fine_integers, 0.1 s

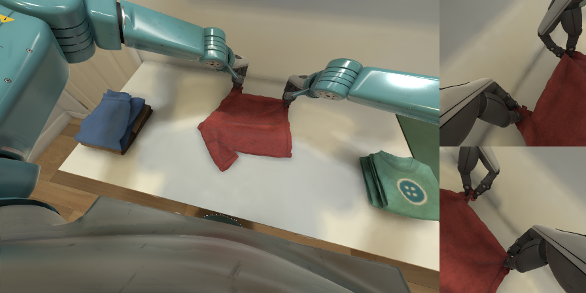R 625 -143 52, 10 2 -99, 98 18 10, 0, tips 16 40 125, 21 51 126, 4 48 126. L 660 44 66, 12 -5 -99, -90 42 -13, 0, tips 16 -37 125, 22 -51 126, 8 -49 126. Base. Head 12 62. Camera 179 14 453, 46 10 -88, 21 -98 0
62535,-14325,5179,19731,23584,1215,0,1568,3972,12509,2136,5105,12561,357,4772,12606,66022,4384,6632,-16469,25805,-1709,0,1582,-3748,12519,2218,-5100,12591,797,-4939,12570,0,0,0,2102,10823

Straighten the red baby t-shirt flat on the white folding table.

61712,-14422,6790,19501,23313,1718,0,1953,7584,10650,1868,2872,11379,559,3558,11907,64951,4312,9002,-16279,25493,-2505,56,1954,-7382,10714,1823,-2731,11392,456,-3848,11901,-3,-8,0,2098,10817
